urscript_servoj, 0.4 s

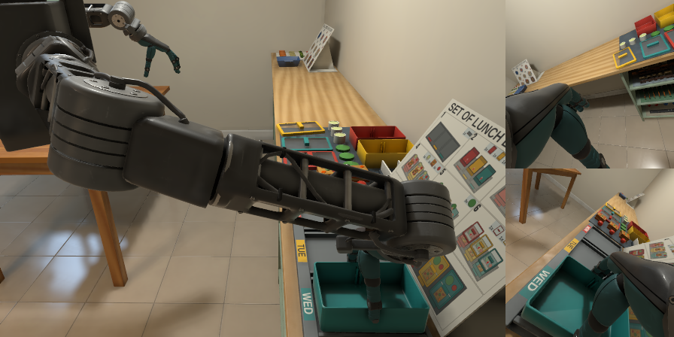R joints 38 91 -59 68 137 -71 -97, 393 -644 59, -1 -2 -100, 50 86 -2, 96, tips 15 -16 121, 21 107 124, 4 105 126, -12 104 122. L joints 63 112 -55 141 81 -58 39, 381 381 237, 0 0 -100, -100 0 0, 96, tips 15 12 123, 21 -106 124, 4 -106 125, -13 -107 122. Torso joints 321. Base. Camera 30 -948 495, 42 79 -44, 87 -49 -3
servoj([0.6595, 1.5940, -1.0380, 1.1940, 2.3960, -1.2353, -1.6927]) # right
rq_move(0) # right
set_thumb([0.015, -0.016, 0.121]) # right
set_index([0.021, 0.107, 0.124]) # right
set_middle([0.004, 0.105, 0.126]) # right
set_ring([-0.012, 0.104, 0.122]) # right
servoj([1.0979, 1.9477, -0.9568, 2.4611, 1.4202, -1.0133, 0.6803]) # left
rq_move(0) # left
set_thumb([0.015, 0.012, 0.123]) # left
set_index([0.021, -0.106, 0.124]) # left
set_middle([0.004, -0.106, 0.125]) # left
set_ring([-0.013, -0.107, 0.122]) # left
set_torso([0.321])
set_base([0.000, 0.000, 0.0000])

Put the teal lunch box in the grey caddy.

servoj([0.6524, 1.5863, -1.0467, 1.1819, 2.4111, -1.2321, -1.7108]) # right
rq_move(9) # right
set_thumb([0.013, -0.005, 0.123]) # right
set_index([0.021, 0.094, 0.127]) # right
set_middle([0.005, 0.099, 0.127]) # right
set_ring([-0.012, 0.097, 0.124]) # right
servoj([1.0991, 1.9503, -0.9560, 2.4620, 1.4238, -1.0139, 0.6783]) # left
set_base([0.000, 0.000, -0.0003])
